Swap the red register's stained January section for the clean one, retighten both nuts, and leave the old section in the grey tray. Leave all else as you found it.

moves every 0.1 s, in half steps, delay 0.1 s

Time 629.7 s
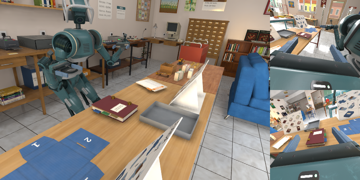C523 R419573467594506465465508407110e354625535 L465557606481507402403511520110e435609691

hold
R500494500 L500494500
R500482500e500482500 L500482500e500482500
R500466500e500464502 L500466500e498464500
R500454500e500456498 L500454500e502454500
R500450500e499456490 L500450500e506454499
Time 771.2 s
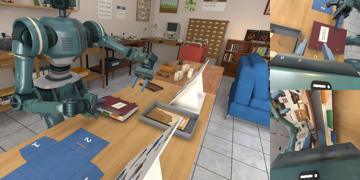C523 R462608450548530583486595474020e365604429 L505589463465570437413499548053e495562565

R493510493479500513500
R493514493479500513500 L498500502504496501500
R495516493481500510500 L495502507509488507500
R497516492483500510500 L486506514518474514488
R497518494483500510500 L478510521529458523500
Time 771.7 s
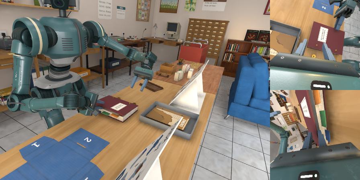C523 R460612448544549575477587457020e364602424 L504589463466571439410494543053e495562565

R496516497487500508500 L469512528540440531500
R495512495491500505500 L462514535547426538500
R495506491 L459516539549418538500
R495498491 L457516542549412538500
R495488493 L455516542547408534500
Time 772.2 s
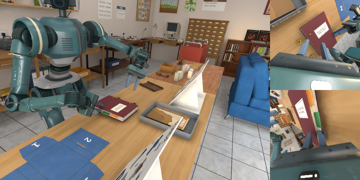C523 R459614446542558570472582449020e364601421 L494593472477584452412460473041e495558571

R498478496498500500500 L457516540544408529500
R502474502e510500499 L457514540544404527500
R505478509 L457514542541400523500
R510486517 L461518539536400518500
R515494524 L462522535534400514500
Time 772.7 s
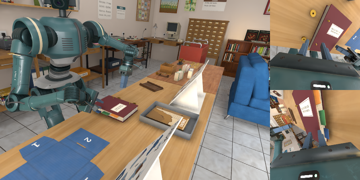C523 R460609446541558570472581449020e366601421 L483597484488595472480470407041e495557573

R515502524 L471528528531402508500
R510508517 L481538523531398504500
R505510507 L490544515526406501500
R500512504 L497544510522420497500
R500512502 L499538506516442498500
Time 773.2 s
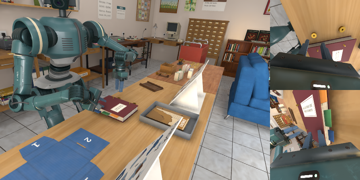C523 R462610451542558570473581449020e368602422 L477607490499600493563495423041e493564567

R500514502 L500526502510464499500
R500514502500500502500 L500516502504482500500
L502506500502494500500
hold
hold
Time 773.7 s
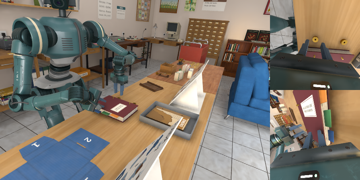C523 R462610451542557570473582449019e368602423 L477612490501600499580499440041e492568564

L500500500
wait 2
L502504500500496500500
L502510500500494500497
L502518500500490502500
L502524500500488502497
